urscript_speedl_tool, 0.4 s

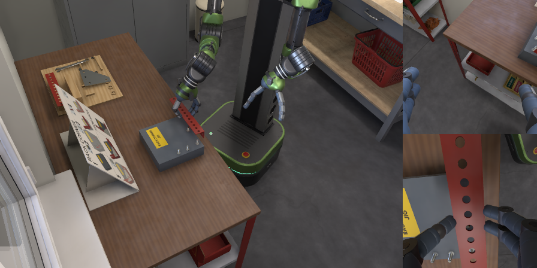R -15 1111 1112, -1 100 -5, 87 3 49, 34, tips 0 -26 145, 12 25 146, -12 25 146. L 284 1016 1044, -26 77 -59, -85 11 52, 126, tips 0 75 145, 12 -74 147, -12 -74 147. Base. Camera 1229, 3 74 67, 100 -4 0

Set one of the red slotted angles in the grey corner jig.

speedl(in_tool([-0.021, -0.006, 0.020, -0.05, 0.05, 0.01]), a=5) # right
rq_move(216) # right
set_thumb([0.000, 0.000, 0.000]) # right
set_index([0.000, 0.000, 0.000]) # right
set_middle([0.000, 0.000, 0.000]) # right
speedl(in_tool([0.000, 0.000, -0.001, 0.00, 0.00, 0.00]), a=5) # left
rq_move(0) # left
set_thumb([0.000, 0.000, 0.000]) # left
set_index([0.000, 0.000, 0.000]) # left
set_middle([0.000, 0.000, 0.000]) # left
set_base([0.000, 0.000, 0.000])
